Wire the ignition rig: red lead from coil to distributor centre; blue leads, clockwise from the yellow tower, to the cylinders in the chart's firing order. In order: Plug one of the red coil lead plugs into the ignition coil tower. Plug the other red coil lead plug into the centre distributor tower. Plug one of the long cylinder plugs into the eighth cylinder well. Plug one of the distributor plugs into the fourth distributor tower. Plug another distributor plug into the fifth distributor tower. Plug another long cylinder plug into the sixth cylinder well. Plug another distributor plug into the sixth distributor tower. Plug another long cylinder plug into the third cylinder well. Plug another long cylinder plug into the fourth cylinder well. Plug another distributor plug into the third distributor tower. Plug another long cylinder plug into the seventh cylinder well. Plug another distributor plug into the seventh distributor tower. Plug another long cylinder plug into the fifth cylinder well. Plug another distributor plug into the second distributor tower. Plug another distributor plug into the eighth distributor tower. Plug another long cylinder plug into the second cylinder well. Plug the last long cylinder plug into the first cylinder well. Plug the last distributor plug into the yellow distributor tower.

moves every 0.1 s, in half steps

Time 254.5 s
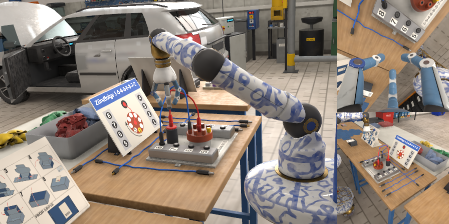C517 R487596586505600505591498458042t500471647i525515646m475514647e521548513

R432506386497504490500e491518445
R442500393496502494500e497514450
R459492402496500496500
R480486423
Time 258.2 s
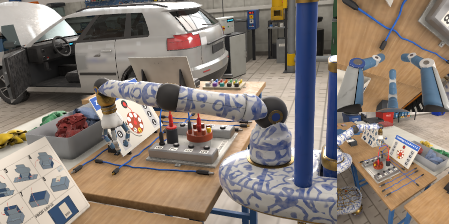C517 R433641597511599502590491457042t500471647i525515646m475514647e490579543

R486598507
R492570506
R496544504
R498522500
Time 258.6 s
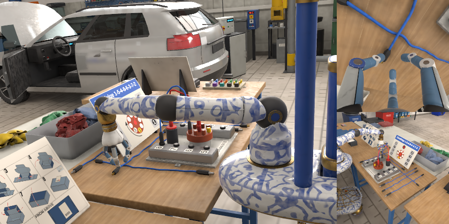C517 R431657599510599503590492457042t500471647i525515646m475514647e488588546

hold
R500498500
hold
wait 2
Rt500493500i493496502m507496502
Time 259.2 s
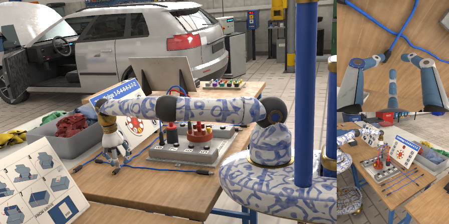C517 R431658599510600503590493457042t500471647i525515646m475514647e488588545

hold
Ri493495501m508496501
Ri490494498m510495498
Rm508496498
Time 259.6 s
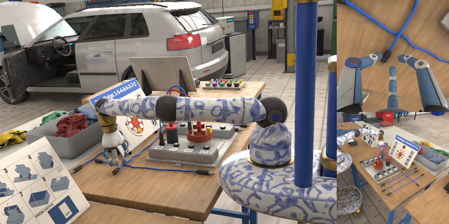C517 R431658599510600503590493457035t500464647i517510648m483510648e488588545

hold
hold
hold
hold
R498502498
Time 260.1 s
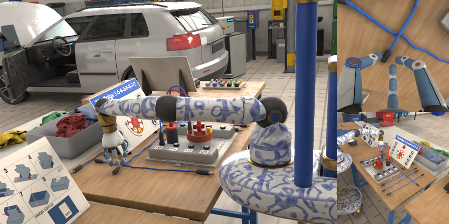C517 R431658599510600503590493457026t500464647i512507646m488507646e488588545

R498504496500502500500
R496506492502502500500
R496508492
R500508496
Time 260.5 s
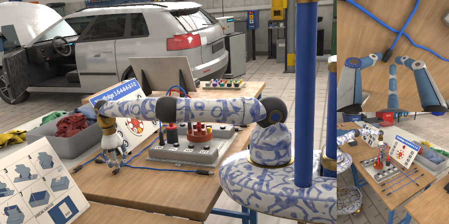C517 R430659597510599504590493456026t500464647i512507646m488507646e488589544

R502510500
R502512502
R502512502
R502510500
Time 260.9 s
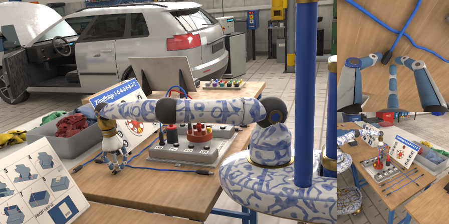C517 R431661597510599504590493456026t500464647i512507646m488507646e488590544

R502510500
R500510500
R500512502
R502512500
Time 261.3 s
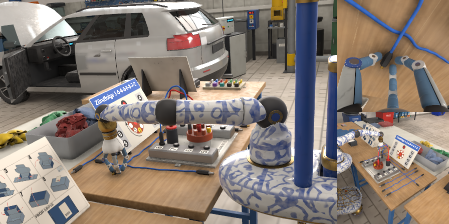C517 R431664598510599504590493456026t500464647i512507646m488507646e488591544

R502510500
R500500500
R500498500t500501501
hold
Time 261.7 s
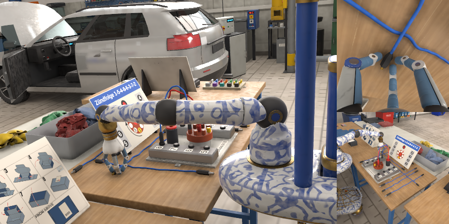C517 R431664598509600504590493456026t500464646i512507646m488507646e488591544

hold
Rt500501500
Rt500501499
R502502500
R502510500t500500498
R502514500t500499499
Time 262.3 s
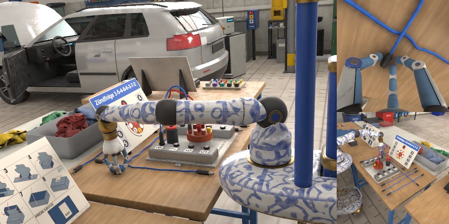C517 R431664598509599504590493456025t500466646i512507646m488507646e488591544

Rt500498500
Rt500497502
Rt500497503
Rt500497504m499500501
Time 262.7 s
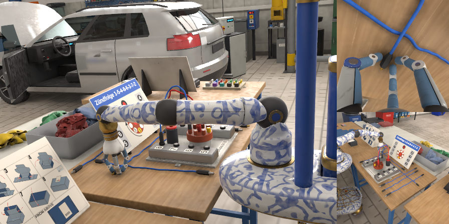C517 R431665598508600504590494456025t500466646i512507646m488507646e488591544

R502512500t500497505
R502514500
R502518500t500495504m501500500
Rt500493501
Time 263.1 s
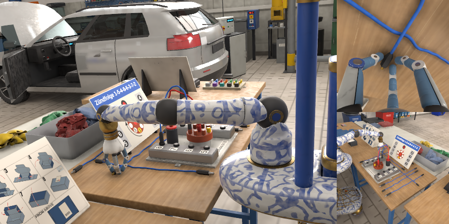C517 R431664598507600505590496457024t500467648i512507646m488507647e488590543

Rt500491499
R498502502500500500500t500489497
Rt500488497
Rt500494498
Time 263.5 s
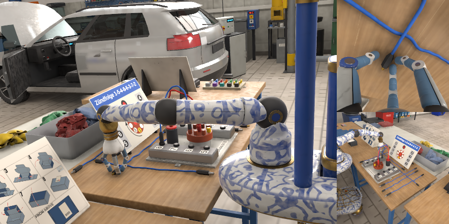C517 R430664598506600505590496457031t500456645i512507646m489507647e488590542

Rt500504500
Rt500507502
Rt500507502
Rt500504501
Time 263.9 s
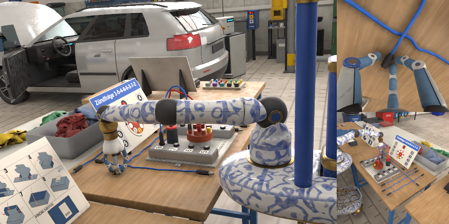C517 R430664598507600505590496457027t500463647i512507646m489507647e488590543

hold
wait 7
R500498498498500498500
R502494496496500496500
R504492498496500494500
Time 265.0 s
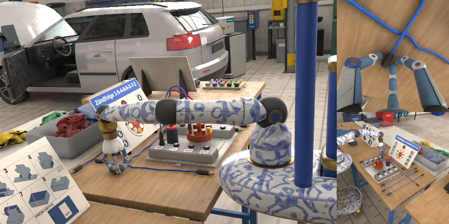C517 R431664597509600503590494457026t500464647i512507646m489507647e488590544

R502494498498500494500
R502500498
R502506500
R502510500
